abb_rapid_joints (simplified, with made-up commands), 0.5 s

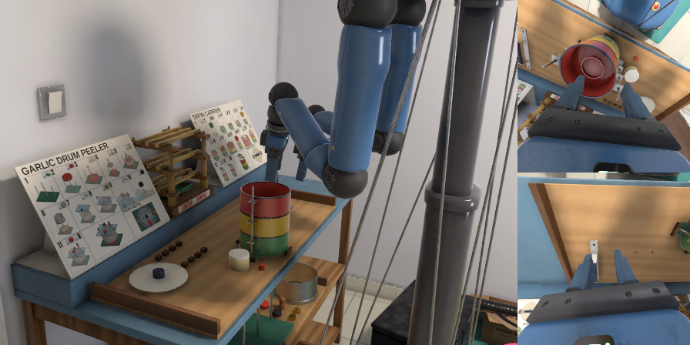R joints 30 -4 104 7 -92 -41, 405 -369 935, 17 4 -98, -20 98 0, 38. L joints -38 -2 124 0 -111 51, 360 -4 1057, 15 -13 -98, -21 97 -15, 68. Torso joints 834. Base. Camera -167 1253 1480, 40 -87 -30, -91 -42 3
T_ROB_R: MoveAbsJ [29.5,-4.2,103.6,6.7,-92.0,-40.5], v10, fine, tool0;
T_ROB_R: g_MoveTo 38.1;
T_ROB_L: MoveAbsJ [-37.9,-2.2,124.1,0.5,-110.8,50.7], v10, fine, tool0;
T_ROB_L: g_MoveTo 67.8;
Set_torso [833.7];
Set_base [0.0,0.0,0.0];

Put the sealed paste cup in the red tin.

T_ROB_R: MoveAbsJ [29.5,-4.1,103.5,6.7,-91.9,-40.5], v10, fine, tool0;
T_ROB_L: MoveAbsJ [-23.5,-18.0,123.6,4.7,-92.7,9.6], v300, fine, tool0;
T_ROB_L: g_MoveTo 78.2;
Set_base [0.0,0.1,0.0];
